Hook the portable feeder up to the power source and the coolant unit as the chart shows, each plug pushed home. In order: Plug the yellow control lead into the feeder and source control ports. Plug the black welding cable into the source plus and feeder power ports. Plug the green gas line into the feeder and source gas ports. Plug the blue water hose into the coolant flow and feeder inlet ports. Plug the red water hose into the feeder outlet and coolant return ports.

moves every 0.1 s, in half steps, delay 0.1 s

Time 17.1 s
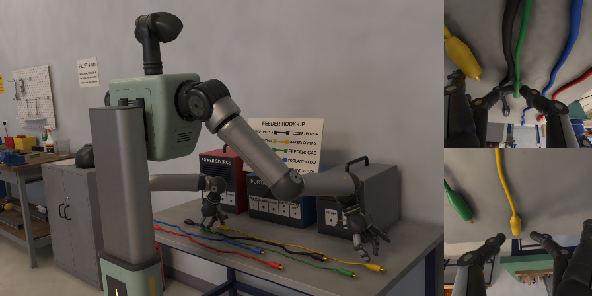C509 R620660599531591471570499571042t500469645i523603629m500529647r477603629e544584560 L473666716472591531428502431007t500511642i523411639m500487643r477411640e404603681

L430486567500498500500t500480490i500506503m500531483r500504502
L427490574501496502500
L428494573t500479489i500502501m500531482
L428496573500498500500i500503501m500532481r500503502
L426496572500498500500r500504502e470492513
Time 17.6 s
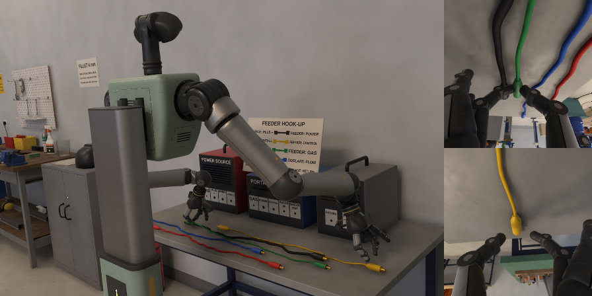C509 R620660599531591471570499571042t500469645i523603629m500529647r477603629e544584560 L455662734471591530430501429006t500512642i523419644m500488644r477416642e392601682

L426498572e475490517
L427500571502498499500i500501500r500501500
L426502572500496500500r500501500
L429502570r500502501
L434506564502498499500
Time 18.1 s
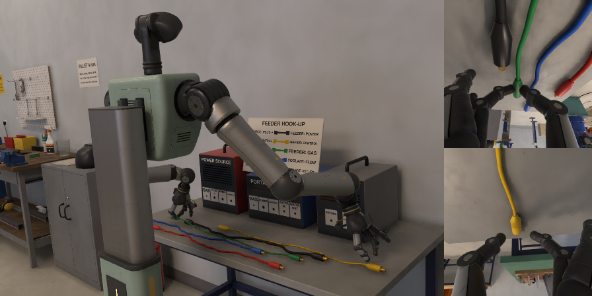C509 R620660599531591471570499571042t500469645i523603629m500529647r477603629e544584560 L436663754470591529431501427006t500511642i523422645m500488644r477419644e384598686

L445510554
L460518537
L477524520
L492524506
L499518498
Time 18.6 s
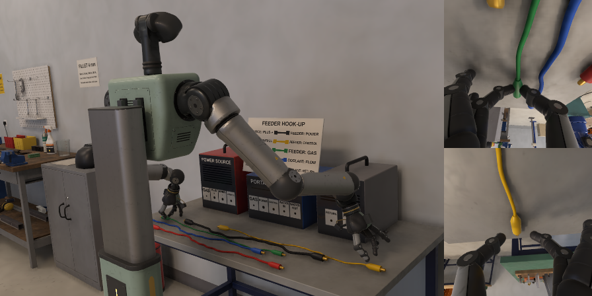C509 R620660599531591471570499571042t500469645i523603629m500529647r477603629e544584560 L423667766470591529432501427006t500511642i523422645m500488644r477421645e377593694

L501516494
hold
hold
L498506497498500501500t500484492m500525487
L496500498500500500500t500494498i500501500m500509497
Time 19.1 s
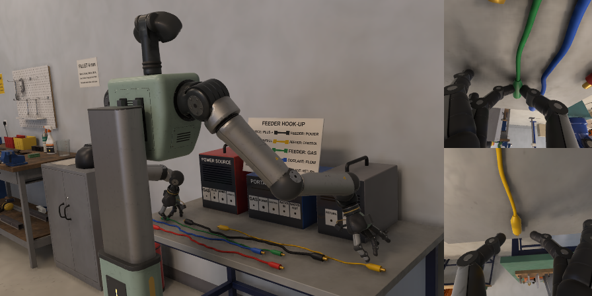C509 R620660599531591471570499571042t500469645i523603629m500529647r477603629e545583560 L423668767471590531432503427006t500511642i523420644m500488644r477421645e376592695

Lt500501500i500499500m500500501
L496500498i500499500m500499500
Lt500501500
L496498498500498500500t500501500m500500499
L501482497t500503500m500498500
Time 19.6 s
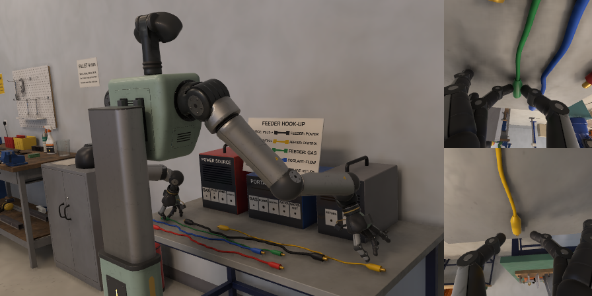C509 R620660599531591471570499571042t500469645i523603629m500529647r477603629e544584560 L423668767471590531432503427011t500513643i523419644m500485645r477421645e376592694

L507462493t500510501i500493496m500492501r500492496
L526446482t500514501i500486492m500487501r500486492
L546440469t500513502i500484490m500489502r500486492
L570448453498498501500t500509501i500486490m500493501r500488492
L588462441498496501500t500506501i500491493r500491493
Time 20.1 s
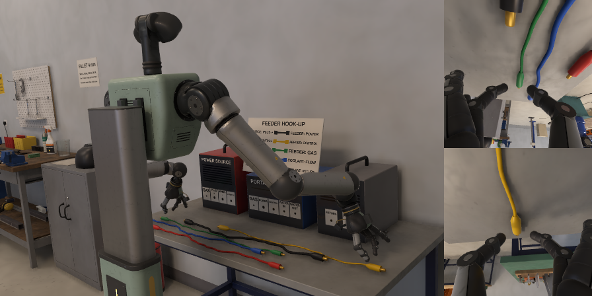C509 R620660599531591471570499571042t500469645i523603629m500529647r477603629e544584560 L430656762471591531433504426035t500526644i523406636m500474646r477408638e382597687

L597476437498494501500i500494495m500498500e574518481
L599486435e571510491
L599494435500498500500i500498498r500496496e563506496
L598500434502498499500r500497497e556502501
L598502434e555500503
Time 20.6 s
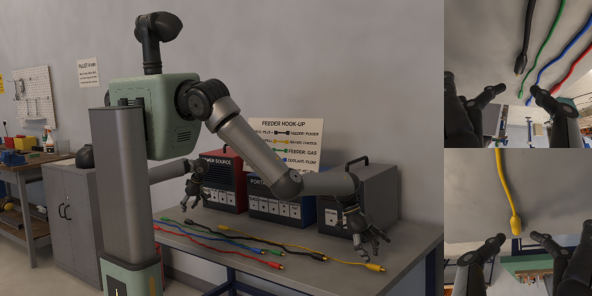C509 R620660599531591471570499571042t500469645i523603629m500529647r477603629e544583560 L457651745470591529435503424041t500530645i523398630m500471646r477404635e400602681

L598504434502498499500e559498506
L598508434501498497500r500495496e565496504
L596510438501498497500r500495496e570492503
L586510444499498498500e568488504
L575510450497498499500r500496496
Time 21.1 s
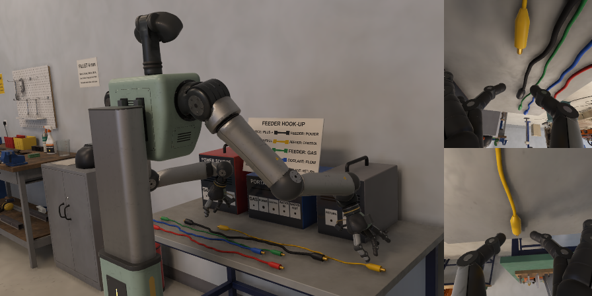C509 R620660599531591471570499571042t500469645i523603629m500529647r477603629e544584560 L484653727470591530437505423041t500530645i523398629m500471646r477402633e416601682

L558510458497496499500r500496496
L545512467498496501500
L530510480498496501500r500498498
L518508488497498499500
L506506494
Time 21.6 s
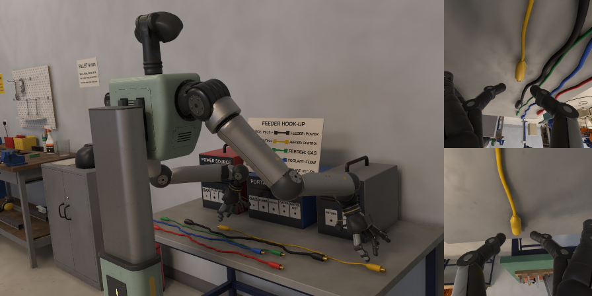C509 R620660599531591471570499571042t500469645i523603629m500529647r477603629e544584560 L498656719467591527440502420041t500530645i523398629m500471646r477402633e430598683

Lr500497498
L497498499500500500500
Lr500496496
Rt500501500m500498500 L500500500t500499500m500501500r500496496
R497502499t500504500m500495500 L499508498500502500500t500495500m500504500r500497497
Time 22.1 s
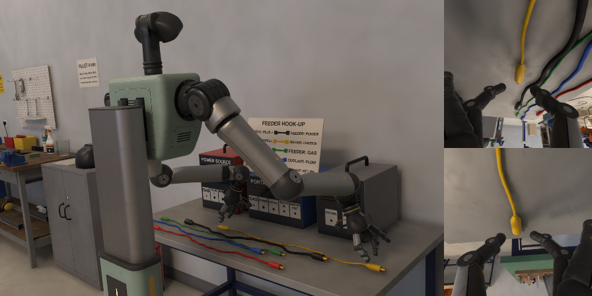C509 R620660599531591471570499571042t500469645i523603629m500529647r477603629e544584560 L498656718467591527440502420041t500530645i523398629m500471646r477400631e431597683

R496510498500502500500m500495500 L498518497498504501500
R496520498t500504500 L496530498498504501500m500504500
R496526501m500495499 L497536499500504500500t500494499i500501501m500509498r500501501
R497524499t500508498i500496504m500486496r500496504 L496534501t500499500i500499500m500501500r500499500
R497518499t500502500i500500501m500500499r500500501 L497524499t500497499i500500501m500504499r500500501
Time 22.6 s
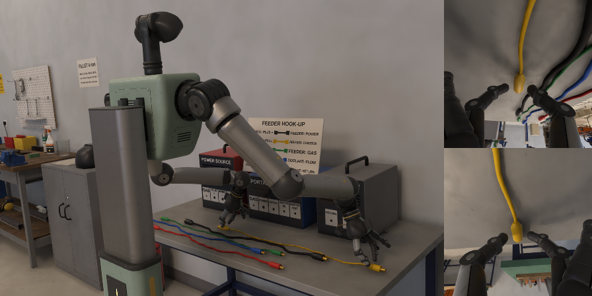C509 R620665598530591471571499571031t500474645i523603629m500522646r477603629e545583560 L499664718467590527437501422028t500524644i523398629m500479646r477398629e432597685

R497512499m500504501 L497518499t500501500i500499500m500498501
R497508499i500501499m500507502r500501499 L497512499r500501500
Lt500501501
Ri500502498r500502498 Lr500499499
hold
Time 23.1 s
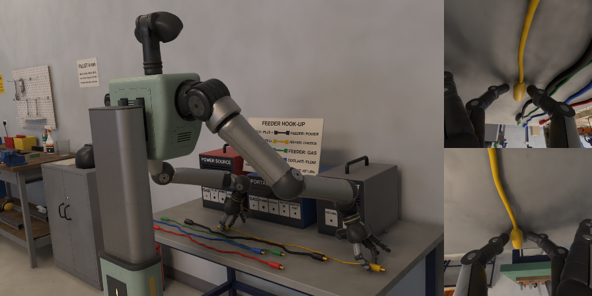C509 R620668598530591471571499571029t500476644i523601631m500523647r477601631e545583560 L499667718467590527437501422029t500525645i523397629m500478646r477398629e432596687

hold
R496500498t500501500i500502498m500498500r500502498 L496500498t500498500m500501500
R496502498t500504500m500495500 L496502498t500495500m500504500
Lt500495500
Rt500504500m500495500 Lt500495500m500504500
Rt500504500m500495500 Lt500494500m500504500
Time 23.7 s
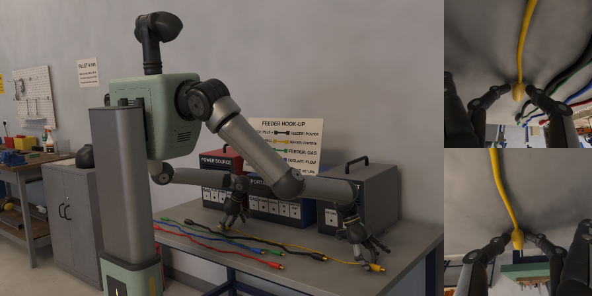C509 R620669598530591471571499571023t500479644i523600631m500519647r477600631e545583560 L498667717467590527437501422023t500522645i523397629m500481646r477397629e432596687

Rt500504500m500495500 Lm500504500
Rt500504500m500495500 Lt500494499m500504500
Rt500504499i500502498m500492497r500502498 Lt500498499m500501499
Rt500514494i500499501m500477489r500499501 Lt500489496i500503503m500516494r500503503
R497496499t500523489i500496503m500465479r500496503 L497498499t500480491i500506505m500530485r500506505
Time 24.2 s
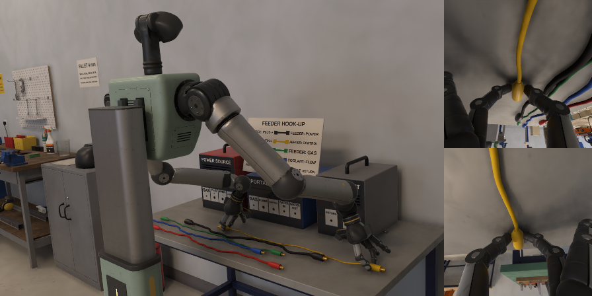C509 R620669598530591471571499571016t500481645i523600632m500515647r477600631e545583560 L498667717467591527437501422018t500518645i523397629m500483646r477397629e432596687

R495476503t500525487i500494505m500463477r500494505 L497480499501502497500t500473486i500506505m500537477r500506505
R492454506t500525487i500493505m500463477r500493505 L497458502502502496500t500476488i500506505m500533481r500506505
R487430513i500494505r500494505 L492436506504504492500t500482492i500506505m500526487r500506505
R478416525i500494504r500494504 L487422513506506491500t500488496i500506505m500518493r500507505
R464416551500492500500t500524488i500494504r500494504 L478422535507512493500t500487495i500507505m500520492r500507505
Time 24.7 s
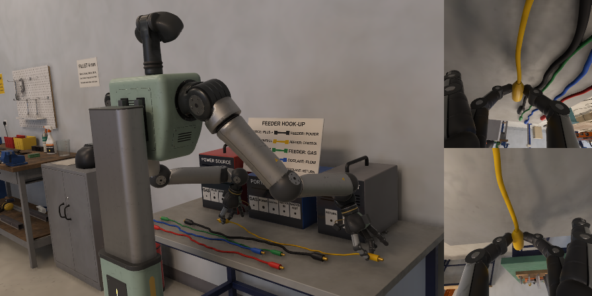C509 R618658600531591471571499571014t500483644i523592638m500514646r477592638e543585560 L498657718472591530435505424014t500517644i523405636m500485646r477406636e428598684

R451426577500484500500e438554580 L468430556505518497500t500484494m500524489r500507504
R441440595499474503500i500496502r500496502e430552582 L463444564502528499500t500485494m500522490r500507504e478504503
R433456601499466503500e438536566 L469458562501536502500t500487495i500503502m500520491r500506503
R431462605501462502500i500497501r500497501e450524555 L477466552499538503500t500488495m500519492r500506503
R430470600501462502500i500496502r500496502 L485472542498536504500m500518492r500505503
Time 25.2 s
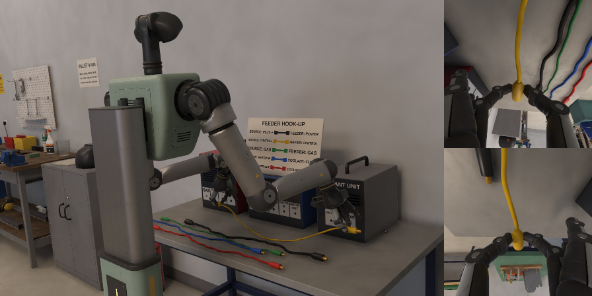C509 R604642623535591480553498585014t500483644i523585642m500514646r477585642e527597577 L490642733483591538419509442015t500517645i523412641m500485646r477416642e420600683

R429476601501462502500i500495502r500495502 L490478536496534505500r500505502
R429482602501464502500i500495502r500495502 L492484534496534505500i500499499
R428488604504464502500 L495488535495534503500t500485494m500522490
R428494604504464502500 L495494535493534504500t500483493i500500499m500526487r500501500
R426496601502464503500 L492496532494534502500t500480491i500503501m500530484
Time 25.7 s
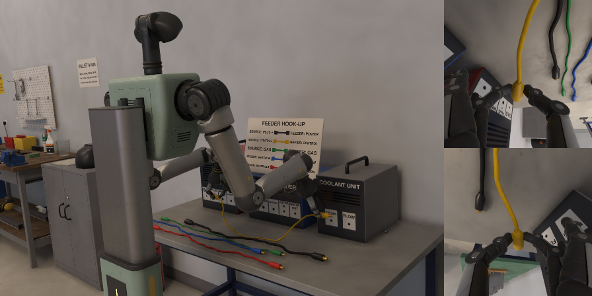C509 R585637651538592494521497598014t500483644i523579644m500514646r477579644e517600589 L489637743492592539404504472015t500517645i523413641m500485646r477422645e418600685

R423496600502464503500 L490498531496536501500t500478489i500505502m500533481
R424496598504464502500e506494523 L490498531497536499500t500476488i500506503m500536479
R421498597504462502500e508492523 L490498531496536498500t500475487i500507503m500537477
R423500593504462502500 L489498529498536497500
R420500595504462502500 L490498531498538497500e478496517
